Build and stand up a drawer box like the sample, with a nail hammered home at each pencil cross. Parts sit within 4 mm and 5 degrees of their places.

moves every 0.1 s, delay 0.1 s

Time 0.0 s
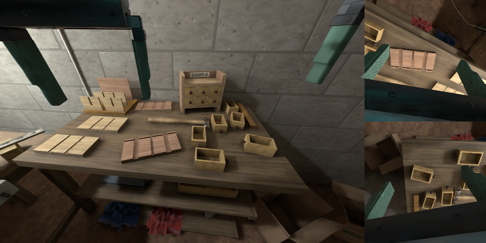C534 R565514306500600500401500483110e612484250 L467520296500600500401500483110e405496263 E491534

hold
R500498500 L500498500e501502503
R500492499e499492497 L500492499e502505509
R500485499e498484496 L500485499e503500510
R500479499e498478495 L500479499e503488503
R500476499501500500500e497476496 L500475499501500500500e503479498
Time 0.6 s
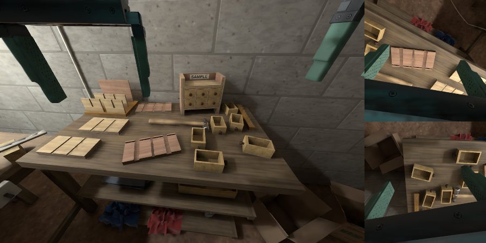C534 R564513307500600500401500483110e611483251 L467519297500600500401500483110e406500267 E491535

R500472499e496476496 L500472499e504476495
R500476500e496478497 L500477500e503478496
R500481500e497480498 L500481501e502480497
R500481501e498480499 L500481501e502481497
R500479500e498479499 L500479500e502479497
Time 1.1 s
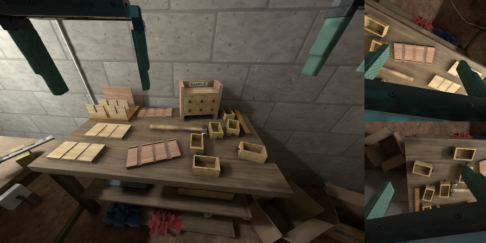C534 R564512310500600501401500483110e609483252 L466517300500600500401500483110e407500268 E491534

R500480500e498479498 L500480499e502479497
R500481500e498479498 L500481500e502480497
R500481500e498479498 L500481500e502480497
R500480500e498479499 L501480500e502479497
R501480501e499479499 L500480501e502480497
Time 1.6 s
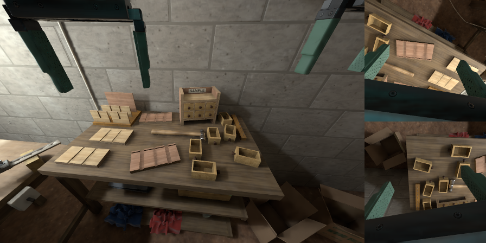C534 R563512313500600501401500483110e607482254 L466517303500600500401500483110e407499269 E491534

R501483501e499479499 L500483501e501481498
R500489501499500500500e500481500 L500489501e499484498
R499496502e500490502 L500497502499500500500
R499501502
hold
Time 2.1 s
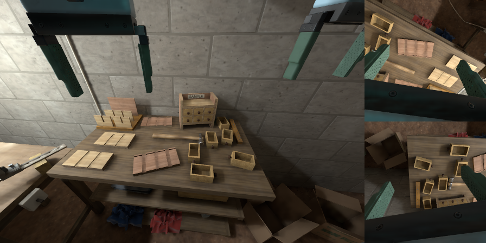C534 R563516317500600500402500483110e607483257 L465522306500600499401500483110e407502272 E491534

hold
hold
hold
R500499500
L502500500500500499500
L505501498499500497500
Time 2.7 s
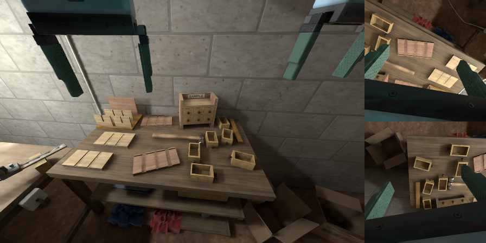C534 R563516316500600500401500483110e607483257 L466521306500600499401500483110e407501272 E491534

L507501497498500494500
L510501497498500492500e496503500
L513501497497501491500e497502500
L516500495497500489500e496504501
L518499494496500487500e494506501
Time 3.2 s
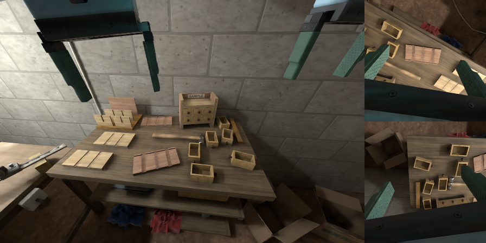C534 R563515316500600500401500483110e607483257 L471522305513599495402512484110e405503272 E491534

L520498492494500485500e493507501
L522496491493499483500e493508502
L524493490492498481500e492509502
L525489489491497479500e490510501
L525485488489497478500e491509501
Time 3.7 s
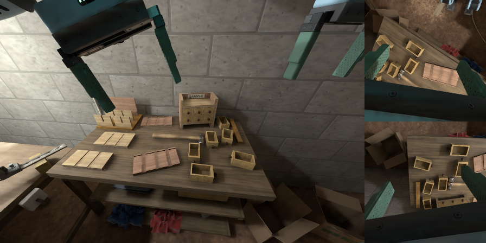C534 R563516316500600500401500483110e607483257 L483519300543589485411540478110e401508273 E491534

L524480488487497477500e491511502
L523475489486495476500e491512502
L520470491484494476500e490513501
L518465493482494475500e490514501
L514459495480493474500e489515501
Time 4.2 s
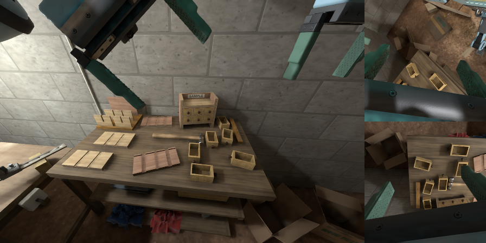C534 R563515316500600500401500483110e606483257 L495506295578556472437565457110e396514273 E491534

L509457499478492474500e488515500
L503455505476491475500e487514498
L496453511474491475500e488516499
L490453517472491475500e488518499
L485455524469490475500e488517498
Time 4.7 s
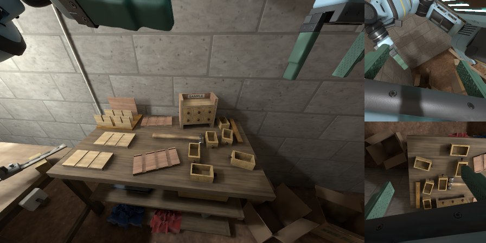C534 R563516316500600500401500483110e607483257 L497482297597501475479559422110e390522273 E491534

L479459530467490476500e487519497
L473467536466490477500e488518497
L468474542465490478500e487517495
L466483546464491479500e488517496
L464493548463491481500
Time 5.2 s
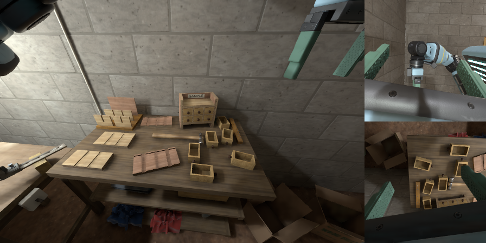C534 R563515316500600500402500483110e607483257 L484464316588453509511502401110e383531271 E491534

L462505550462491482500
L462516549462492483500
L463527547461492484500
L464536543460493486500e489516492
L463544537460493487500e489516491
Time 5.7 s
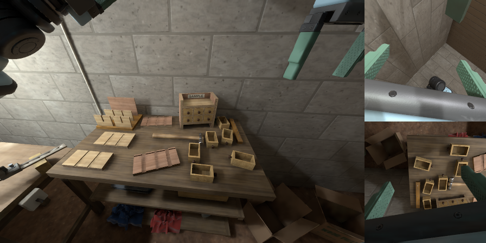C534 R563515316500600500401500483110e607483257 L463472342566452558514432428110e377540267 E491534

L458552531458494485500e485512485
L445553522456493481500e479509476
L436554511456493478500e476508470
L436552500458493477500e476507467
L442552491459492477500
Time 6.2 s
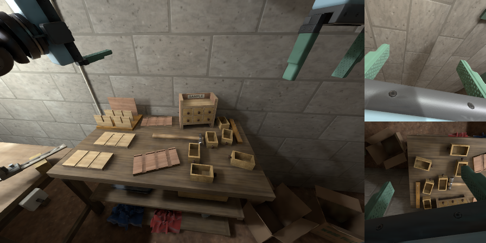C534 R563516317500600500401500483110e607484257 L435500353547493588487401500110e366546254 E491534

L449550482461492478500
L455548475463492479500
L461547470465491482500
L466547468466491486500
L471545470469491491500
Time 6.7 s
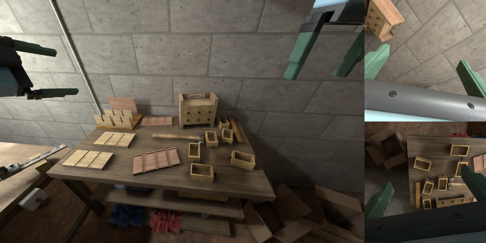C534 R563516316500600500401500483110e607483257 L410527340538538584447434554110e358547236 E491534

L475542472472492495500
L478539473474493497500
L480534473476493498500
L482529473479493499500
L484525474481494500500
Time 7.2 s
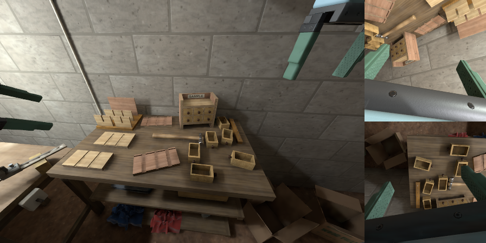C534 R563516316500600500401500483110e607483257 L397548325532572562433471568110e355546228 E491534

L486522474482495500500
L488518476484495499500
L489515478486496499500
L491512481488497500500
L493509484491497500500
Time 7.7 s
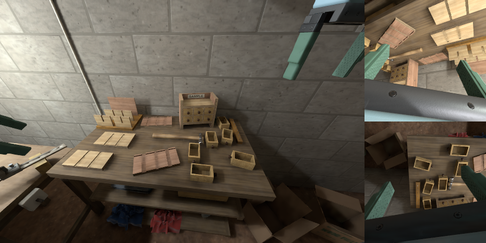C534 R563516316500600500401500483110e607483257 L390558311529587541426493567110e354546224 E491534

L494507487493497500500
L496505490494498500500
L498503494496499500500
L499501498
hold
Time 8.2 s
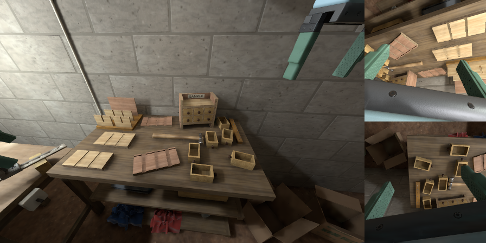C534 R563516316500600500401500483110e607483257 L388560306527591532424500565110e354546222 E491534

hold
L500500500
R502500500
R505499500500501500500
R509499500501501501500
R514498499502501501500e508503491
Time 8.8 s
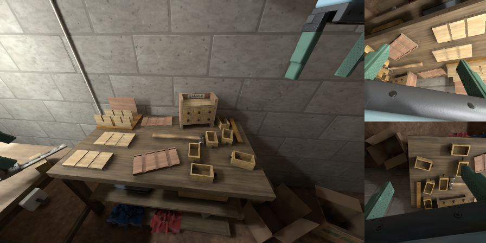C534 R565515316499600501401499484110e608484256 L388561306527591532424500565110e354546222 E491534

R520498499503502501500e510503487
R525498499504503502500e513505485
R529499498504503502500e516507484
R532501497504502502500e518510483
R535503496504502503500e519512482
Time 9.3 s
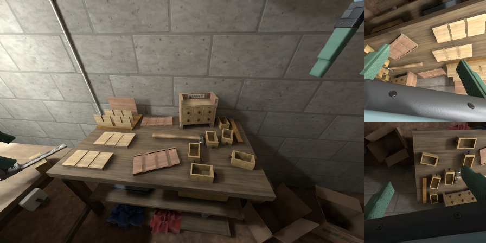C534 R579515316496600508401497488110e616487248 L388560306527591532424500565110e354546222 E491534

R537505495504503504500e521515481
R538507495504502504500e522518480
R538511494504501504500e522521481
R537515494504501505500e522525482
R536518495504500505500e522528484
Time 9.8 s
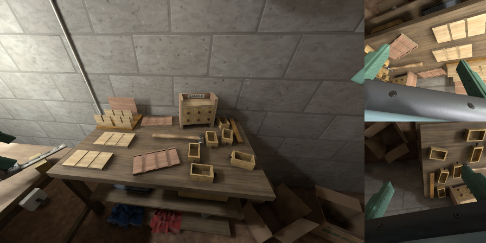C534 R599520313487598516401489490110e628498238 L388560306527591532424500565110e354546222 E491534

R533522496504498505500e521530486
R528526498504497505500e520532489
R522529500503496505500e519535493
R517531503503494505500e516536498
R511532506503492505500
